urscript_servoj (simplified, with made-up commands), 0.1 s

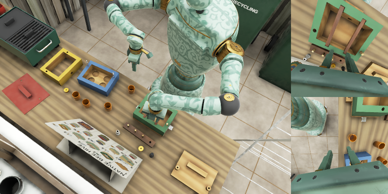R joints 98 30 -81 117 126 -114 0, 435 -73 166, 2 9 -100, 83 55 7, 46. L joints 118 41 -115 98 -107 88 -120, 540 221 123, 0 0 -100, -53 85 0, 38. Torso joints 226. Base. Camera 886 500 1175, -33 -34 -88, -80 60 7
right: servoj([1.7161, 0.5292, -1.4102, 2.0503, 2.1935, -1.9810, 0.0074])
right: rq_move(149)
left: servoj([2.0582, 0.7125, -2.0013, 1.7054, -1.8607, 1.5407, -2.1013])
left: rq_move(167)
set_torso([0.226])
set_base([0.000, 0.000, 0.0000])

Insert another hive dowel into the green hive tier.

right: servoj([1.6851, 0.6431, -1.3899, 2.0067, 2.0904, -1.9362, 0.0778])
left: servoj([1.9895, 0.6470, -1.9921, 1.4853, -1.8428, 1.5227, -2.0712])
set_torso([0.225])
set_base([0.000, 0.000, -0.0004])
